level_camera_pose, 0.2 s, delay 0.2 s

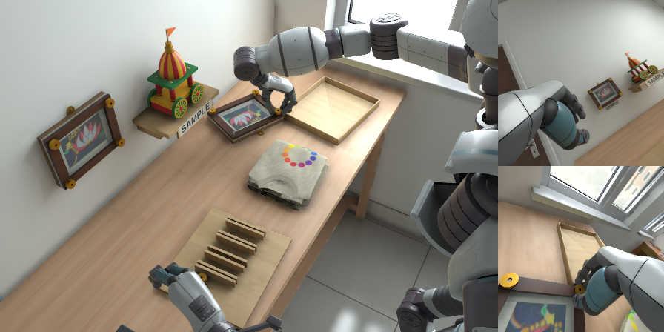R 90 1059 1349, 0 100 1, 97 0 23, 20, tips 22 38 153, 34 79 155, 9 77 154. L -171 865 517, -56 64 53, 46 77 -44, 24, tips 21 -35 153, 30 -80 155, 6 -80 155. Base. Camera 1112, -1 71 71, 100 1 0
R522765587500600501597500523020t500500500i500500500m500500500 L457716379444564553546577456024t500500500i500500500m500500500 B500500500

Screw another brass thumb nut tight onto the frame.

R522764587500600501588499548034t500493500i500506500m500509500
